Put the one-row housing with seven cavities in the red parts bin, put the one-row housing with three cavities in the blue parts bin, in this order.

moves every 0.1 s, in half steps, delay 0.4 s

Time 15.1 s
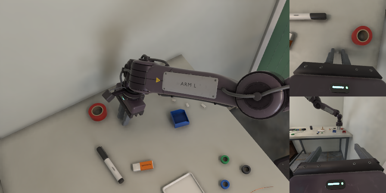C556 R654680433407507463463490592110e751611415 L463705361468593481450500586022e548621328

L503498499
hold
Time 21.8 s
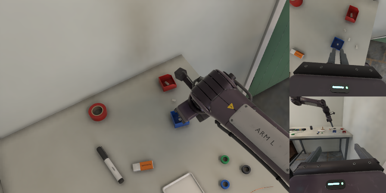C556 R654680432407507463463490592110e751611415 L515684356480594529582500557019e564613270

hold
hold
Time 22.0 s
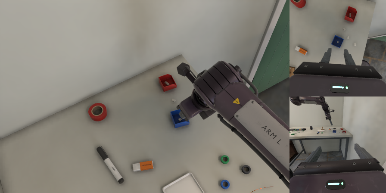C556 R654680433407507463463490592110e751611415 L517679354481594528582500557048e565612270

hold
hold
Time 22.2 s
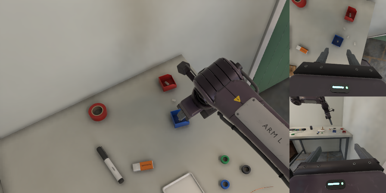C556 R654680433407507463463490592110e751611415 L517678354481594527582500557059e564612270

hold
hold
L500500500
hold
L503498499
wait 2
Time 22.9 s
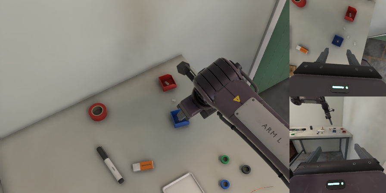C556 R654680433407507463463490592110e751611415 L517678354482594527582500557059e564612270

hold
hold
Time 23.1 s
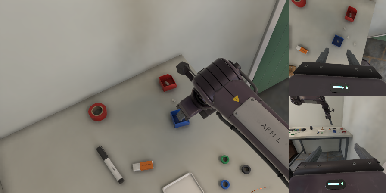C556 R654680433407507463463490592110e751611415 L517679354482594527582500557059e564612270

hold
hold
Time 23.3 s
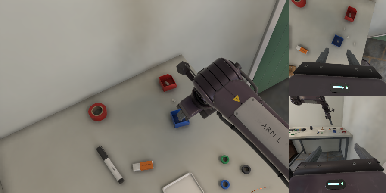C556 R654680433407507463463490592110e751611415 L517679354482594527582500557059e564612270

hold
hold
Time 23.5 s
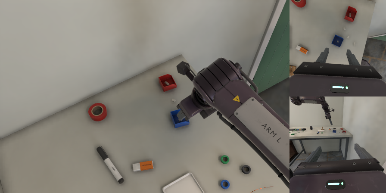C556 R654680433407507463463490592110e751611415 L517679354482594527582500557059e564612270

hold
hold
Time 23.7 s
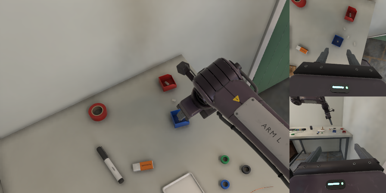C556 R654680433407507463463490592110e751611415 L517679354482594527582500557059e564612270

done
